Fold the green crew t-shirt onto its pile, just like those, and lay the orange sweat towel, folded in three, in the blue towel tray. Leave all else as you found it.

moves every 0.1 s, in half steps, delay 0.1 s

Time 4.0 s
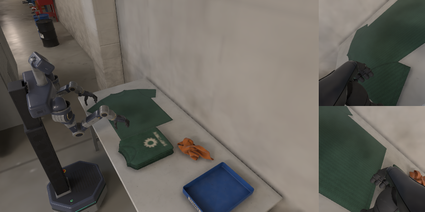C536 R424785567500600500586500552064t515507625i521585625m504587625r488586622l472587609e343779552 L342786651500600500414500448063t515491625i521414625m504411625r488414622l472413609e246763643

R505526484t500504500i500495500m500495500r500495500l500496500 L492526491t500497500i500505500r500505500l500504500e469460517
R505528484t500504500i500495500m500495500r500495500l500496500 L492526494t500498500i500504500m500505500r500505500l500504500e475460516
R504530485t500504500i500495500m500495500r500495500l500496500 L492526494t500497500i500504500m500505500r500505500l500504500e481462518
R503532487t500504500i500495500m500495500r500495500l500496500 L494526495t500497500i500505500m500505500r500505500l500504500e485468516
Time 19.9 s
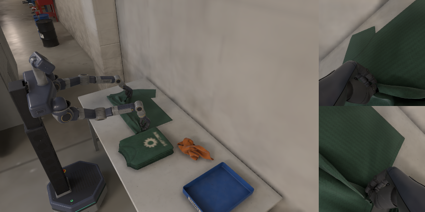C536 R463800584466592479578540547000t515549620i523555625m504557626r488555622l472557609e387751566 L422800699488599493415487449000t516454621i522441626m504445624r488444622l472442609e331732668

R502498501t499480505i499504500m500504499r500505500 L503496500504500495500t499518504i499498499m500492501r500494500
R502498501502500497500t500487501i499508500m500506500r500508500l500507500 Lt500511501i500495500m500493500r500493500l500493500
R503498500t500496500i499504500m500503500r500505500l500505500 L500498500502500497500t500504500l500495500e503494500
R502498501502500497500t500496499i499507500m500505500r500507500l500507500 L502498501502500497500t500503500i500495501m500496500r500495500l500494500
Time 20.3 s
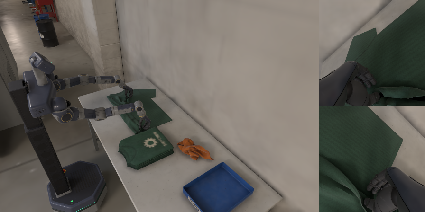C536 R464800585467592480579538548020t515529625i521563625m504564625r488564621l472565609e386751566 L423800700491599495415490449021t515472624i521437625m504435625r488436622l472434609e330731668

R503496500t500498500i500504500r500503500l500504500 L502496501502500497500t500503500i500496500m500497500r500496500l500495500
R503498500502500497500t500495500i500505500m500505500r500505500l500506500 L501496498501500496500t500504500i500495500m500496500r500495500l500495500
R503498500 L501498498501500496500
R502498501502500497500t500495500i500505500m500505500r500505500l500505500 L502498501502500497500t500505500i500495500m500495500r500496500l500496500
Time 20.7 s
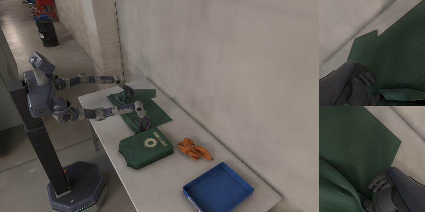C536 R465800585469593482580536548029t515525624i521569625m504569625r488569621l472572609e386751566 L424800701494600496414493449029t515475624i521431625m504431625r488430622l472428609e330731669

R502496501501500496500 L502496501502500497500m500497500r500497500
R502488501502500494500 L501488498502500497500
R502478501505500491500 L501478498t500501500
R504468501508500486500 L501466498501500498500
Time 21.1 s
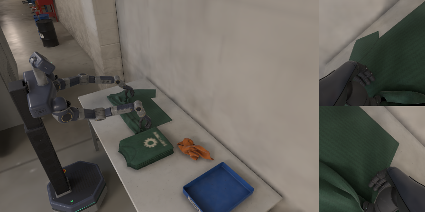C536 R466797586474595484582531549036t515522624i521572625m504572625r488572621l472574609e385752567 L425798701496600498414495449036t515479624i521428625m504428625r488427622l472426609e329730669

R504462501511500483500e483504512 L503458500502500497500
R506456502513500480500e479504514 L502454501502500497500
R508454503513500480500 L502452501502500497500
R506456502513500480500 L504452501501500496500
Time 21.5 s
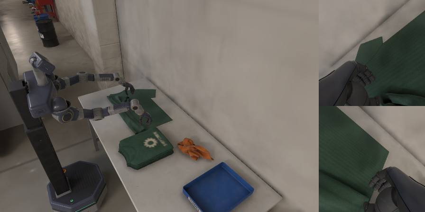C536 R469789588488599493585514551036t515522624i521572625m504572625r488572621l472575609e380753570 L426788702498600499414498449036t515479624i521428625m504428625r488427622l472426609e328726671

R506460502511500483500 L504458501
R504468501508500486500 L503468500501500498500
R503476502506500489500 L501476498
R500488500 L500486497501500498500
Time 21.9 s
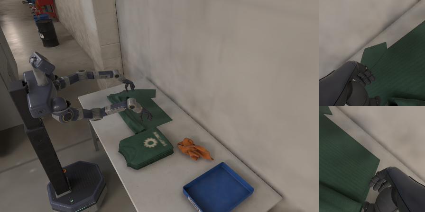C536 R470781589499600500586501552036t515522624i521572625m504572625r488572621l472575609e377755570 L427781702500600500414500449036t515479624i521428625m504428625r488427622l472426609e327724672

R500494497501500498500
hold
hold
L485498490500504500500
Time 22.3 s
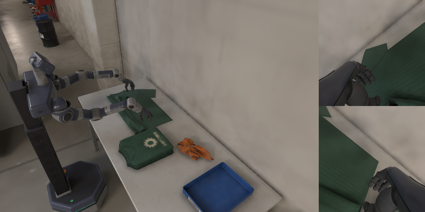C536 R471781589500600500586500552036t515522624i521572625m504572625r488572621l472575609e377755570 L427781702500600500414500449036t515479624i521428625m504428625r488427622l472426609e327723672

L472498483500510500500e472498516
L460502476500516500500
L452502470500522500500
L443506468500524500500
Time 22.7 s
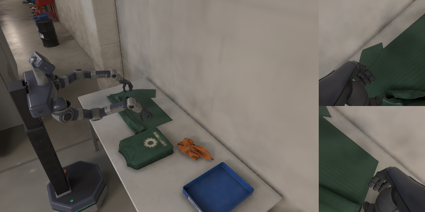C536 R470781589500600500586500552036t515522624i521572625m504572625r488572621l472575609e377755570 L419781698500600500409500459036t515479624i521428625m504428625r488427622l472426609e317724677

L442508467500526500500
L441512469499526502500e443512514
L441514472499526502500
L437520471500528500500
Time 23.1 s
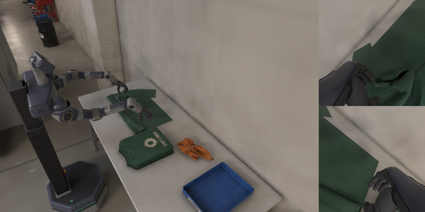C536 R470781589500600500586500552036t515522624i521572625m504572625r488572621l472575609e377755570 L406784692500600501403500478036t515479624i521428625m504428625r488427622l472426609e303727680

L434526471498528499500
L434534477499526502500
L442540480499524502500e454528494
L468542485499520502500e478524493
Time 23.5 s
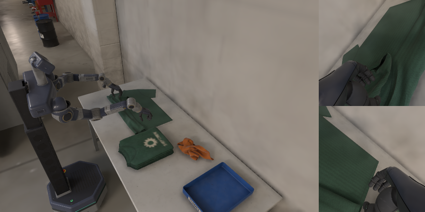C536 R470781589500600500586500552036t515522624i521572625m504572625r488572621l472575609e377755570 L392793686500600500400500499036t515479624i521428625m504428625r488427622l472426609e289734680

L496538492500512500500e506522492
L517532498500506500500
L527524498
L529512495
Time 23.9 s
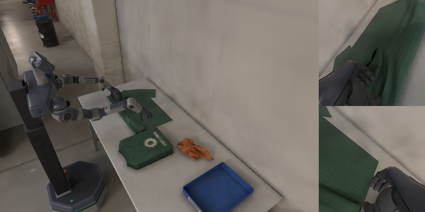C536 R470781589500600500586500552036t515522624i521572625m504572625r488572621l472575609e377755570 L395799686500600500400500504036t515479624i521428625m504428625r488427622l472426609e292738678

L527502495
L531498493
L537498491
L543498490
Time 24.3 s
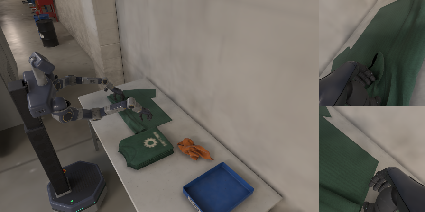C536 R470781589500600500586500552036t515522624i521572625m504572625r488572621l472575609e377755570 L402800685500600500400500504036t515479624i521428625m504428625r488427622l472426609e300738678

L545498492
L545498492
L543498493e551492489
L542498492e551490489
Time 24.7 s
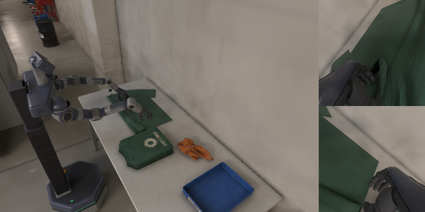C536 R470781589500600500586500552036t515522624i521572625m504572625r488572621l472575609e377755570 L414800684500600500400500504036t515479624i521428625m504428625r488427622l472426609e310737676

L541498494
L541498494
L539498495
L538498497
